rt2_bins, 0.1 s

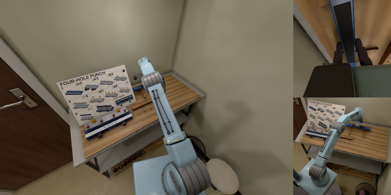R 760 17 69, 3 -8 -100, -94 -34 0, 30. Head -12 45. Camera 21 168 642, 69 -14 -71, -20 -98 0

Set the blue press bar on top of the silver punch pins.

0 115 124 131 128 128 128 254 128 128
